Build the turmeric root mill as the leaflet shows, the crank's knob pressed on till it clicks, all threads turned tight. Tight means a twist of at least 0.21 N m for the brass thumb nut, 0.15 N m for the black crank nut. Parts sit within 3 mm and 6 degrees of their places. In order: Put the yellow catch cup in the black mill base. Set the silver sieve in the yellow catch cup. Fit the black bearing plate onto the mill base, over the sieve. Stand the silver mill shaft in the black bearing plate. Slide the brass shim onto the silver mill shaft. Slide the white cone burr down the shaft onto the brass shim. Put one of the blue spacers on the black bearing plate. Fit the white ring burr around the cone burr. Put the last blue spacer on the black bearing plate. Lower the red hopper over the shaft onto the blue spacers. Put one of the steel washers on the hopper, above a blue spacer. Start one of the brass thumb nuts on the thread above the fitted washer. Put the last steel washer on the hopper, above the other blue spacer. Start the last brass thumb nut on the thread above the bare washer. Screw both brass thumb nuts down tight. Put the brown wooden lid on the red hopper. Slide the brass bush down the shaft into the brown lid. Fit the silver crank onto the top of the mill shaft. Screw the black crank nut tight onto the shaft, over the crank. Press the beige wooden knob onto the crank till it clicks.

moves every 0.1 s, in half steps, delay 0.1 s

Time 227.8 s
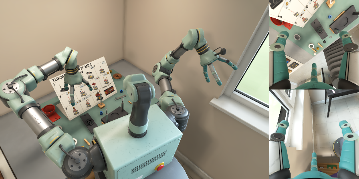C542 R621629428563560450423557472142t500418647i571541647m429541647e556654466 L435676435500600500587500549143t500582647i571459647m429459647e398624375

R461440554468510432500e541606482
R449448564467508428500e551608475
R439460573465504427500e557606467
R428476585464500423500e558604461
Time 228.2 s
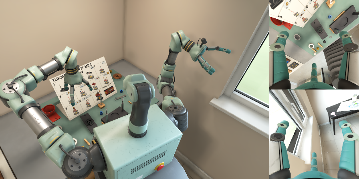C542 R615618438576518438450578462142t500418647i571541647m429541647e564673463 L435675435500600500587500549143t500582647i571459647m429459647e398624375

R420494593462496423500e560598454
R412516600459494422500e565594449
R403538600457492421500e569588441
R387562594455492413500e571580436
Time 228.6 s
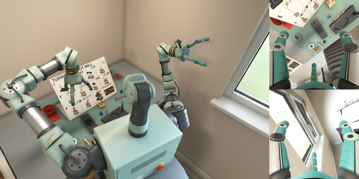C542 R600616455574467442491581442142t500418647i571541647m429541647e575690456 L435676435500600500587500549143t500582647i571459647m429459647e398624375

R351582577455500398500
R301600547462512380500
R267604513478526371500e544544448
R260602490497536376500e520530467
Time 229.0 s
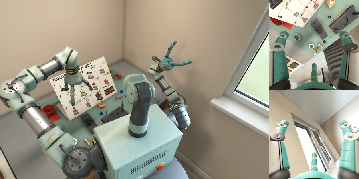C542 R571630468534417456535555424142t500418647i571541647m429541647e589704444 L435676435500600500587500549143t500582647i571459647m429459647e398624375

R273596483510542389500e498520484
R288596493518548401500e486512496
R305602509522552409500e480508502
R323610529524554414500e477504506
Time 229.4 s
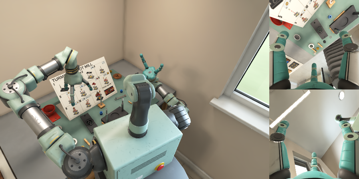C542 R530648467466419452544531416142t500418647i571541647m429541647e592708439 L435676435500600500587500549143t500582647i571459647m429459647e398624375

R341614540525552418500e476500511
R357612540528544423500e474490520
R369604522533526424500e470476533
R380592494537504425500e466456549
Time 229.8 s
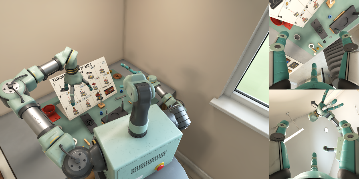C542 R501670473421454459532526409142t500418647i571541647m429541647e588709439 L435676435500600500587500549143t500582647i571459647m429459647e398624375

R398578468537484425500e463438560
R423570455537474425500e464426564
R449570458535474424500
R473570470533478424500
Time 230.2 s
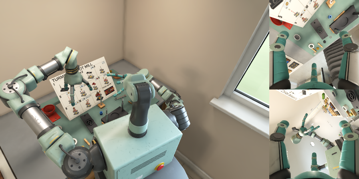C542 R484687468416502447552526419142t500418647i571541647m429541647e582701448 L435676435500600500587500549143t500582647i571459647m429459647e398624375

R492568486533484426500
R509564502534490428500
R521560517534494430500
R533552530533500433500
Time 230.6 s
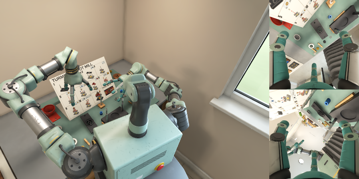C542 R483701466432548444569514429142t500418647i571541647m429541647e579687457 L435676435500600500587500549143t500582647i571459647m429459647e398624375

R542544540532504437500
R550534546531508441500
R556524551532512445500
R557514555532514450500
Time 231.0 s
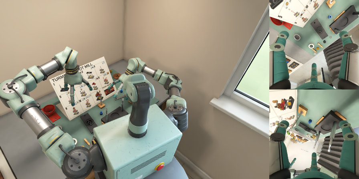C542 R491710474455579458570502428142t500418647i571541647m429541647e577674461 L435676435500600500587500549143t500582647i571459647m429459647e398624375

R557506555531514454500
R556502553528514459500
R556496551527514463500
R553492548524514468500
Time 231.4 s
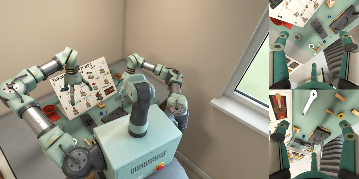C542 R501713485477595478563497422142t500418647i571541647m429541647e577664463 L435676435500600500587500549143t500582647i571459647m429459647e398624375

R550488544523514471500
R544486538520514476500
R538484533517512479500
R532486524514510484500
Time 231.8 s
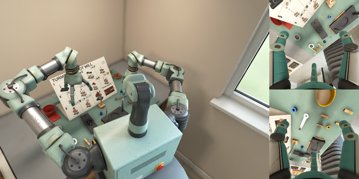C542 R510711493492599492555498417142t500418647i571541647m429541647e577657464 L435676435500600500587500549143t500582647i571459647m429459647e398624375

R526488520513506486500
R518490514510506491500
R512492507
R504494501501502498500
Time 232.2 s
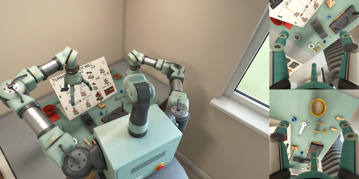C542 R515710498499600499552500414142t500418647i571541647m429541647e578654464 L435676435500600500587500549143t500582647i571459647m429459647e398624375

hold
hold
hold
hold
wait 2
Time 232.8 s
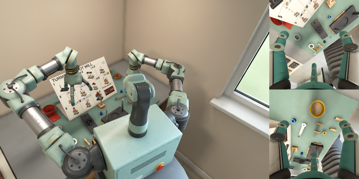C542 R515710498500600500551500414142t500418647i571541647m429541647e578653464 L435676435500600500587500549143t500582647i571459647m429459647e398624375

R498494494
hold
hold
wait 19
R508498506t500502500i499499500m501499500 L490504493t500498500i498501500m502501500
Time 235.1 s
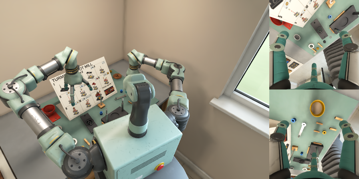C542 R515709497500600499551500414142t500418647i571541647m429541647e578653464 L435676435500600500587500549143t500582647i571459647m429459647e398624375

R516502518t500510500i491495500m509495500 L478516488t500490500i491505500m509505500
R529520538502496499500t500512500i490494500m510494500 L459542480500504500500t500488500i490506500m510506500
R537542550502492499500t500510500i491495500m509495500 L445568476500508500500t500490500i490506500m510506500
R542558555502492499500t500507499i491495499m509495499 L431596469500514500500t500493500i491505500m509505500
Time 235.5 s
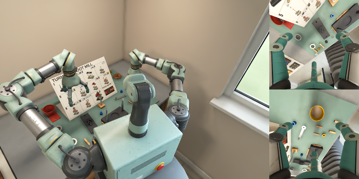C542 R518711502500600500552500415126t500429647i562535647m438535647e578654464 L431680433500600500588500548127t500571647i562464647m438464647e396625373

R542560553502492499500t500506500i491495500m509495500 L422614468500520500500t500494500i490506500m510506500
R533548543502494499500t500505500i490495500m510495500 L417626465500522500500t500495500i490506500m510506500
R525532528t500506500i490494500m510494500 L417628463500520500500t500494500i490505500m510505500
R512514513t500507500i490494500m510494500 L417628463502516499500t500493500i490506500m510506500
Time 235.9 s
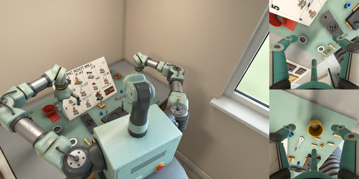C542 R525722511500600500556500417104t500437647i551530647m449530647e578658464 L417700428500600500593500538104t500563647i550471647m450471647e387637365

Rt500508500i490494500m510494500 L419624464502516501500t500492500i490506500m510506500
Rt500508500i491495500m509495500 L427612469501514502500t500492500i491505500m509505500
Rt500508500i496498500m504498500 L439594474501512502500t500491500i496502500m504502500
Rt500508500i497498500m503498500 L455568481500508500500t500491500i497502500m503502500
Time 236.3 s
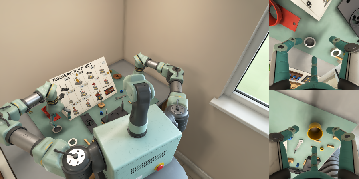C542 R526723513500600500556500417080t500446647i539523647m461523647e578659464 L403722422500600500596500529080t500554647i539478647m461478647e382649357

Rt500509500 L471546485500506500500t500491500
Rt500508499i487492497m513492497 L485522492t500497499i492505498m508505498
Rt500502500i499500500m501500500 Lt500485497i478512494m522512494
Rt500501500 Lt500498500i501499500m499499500
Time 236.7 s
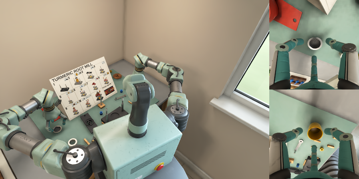C542 R526723513500600501556500417063t500457646i532519646m468519646e578659464 L398730420500600500597500526065t500544646i533481646m467481646e381654354

hold
hold
hold
R501506498i501500500m499500500
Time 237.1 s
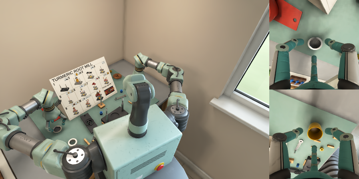C542 R526723513500600501556500417070t500457647i537522647m463522647e578659464 L398730420500600500597500526068t500542647i536479646m464479646e381655353

R503516495
R502530493498498501500
R502534493
R503534495
